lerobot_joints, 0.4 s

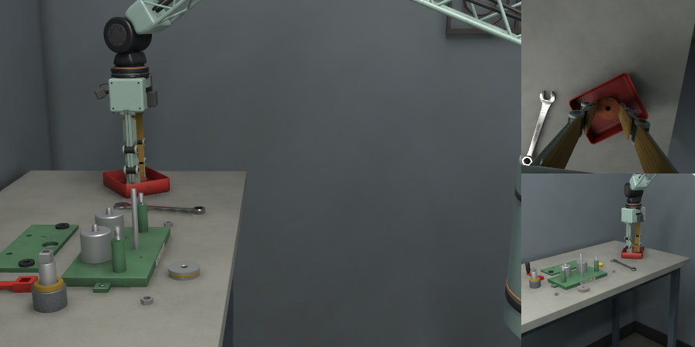R joints 78 63 61 0 57 -23, 244 -991 38, 0 1 -100, -81 -58 0, 53. Torso joints 149. Base. Camera 1315 198 440, -78 -58 -25, -60 80 0
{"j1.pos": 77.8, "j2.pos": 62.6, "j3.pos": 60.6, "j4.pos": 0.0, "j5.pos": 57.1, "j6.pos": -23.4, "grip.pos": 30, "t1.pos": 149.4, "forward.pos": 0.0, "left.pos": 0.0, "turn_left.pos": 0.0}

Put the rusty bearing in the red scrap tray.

{"j1.pos": 77.9, "j2.pos": 62.8, "j3.pos": 61.4, "j4.pos": 0.3, "j5.pos": 55.6, "j6.pos": -23.6, "grip.pos": 39, "t1.pos": 149.5, "forward.pos": 0.1, "left.pos": 0.0, "turn_left.pos": 0.0}
